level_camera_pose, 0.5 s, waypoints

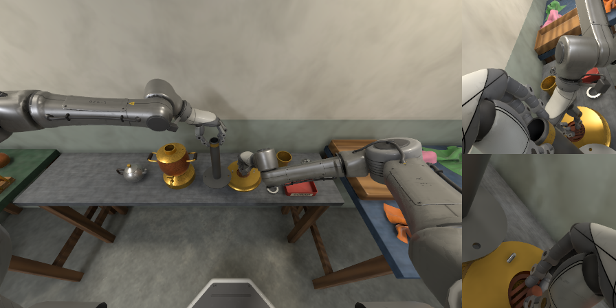R 61 639 500, -3 100 5, -43 -6 90, 10, tips 16 35 134, 25 60 136, 6 62 135, -11 63 131. L -68 403 447, 9 99 3, -92 10 -37, 29, tips 16 -33 132, 28 -76 134, 5 -79 134, -12 -85 131. Base. Head 0 46. Camera 685, 0 72 69, 100 0 0
R515660375497600505457494590010t500500500i500500500m500500500r500500500 L483601362509599503408510463029t500500500i500500500m500500500r500500500 B500500500 E500500

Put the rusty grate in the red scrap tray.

R515659375497600505457494590000t501511498i499495498m500496499r500491500 L483600362510599503408510463014t505477491i497510498m500510497
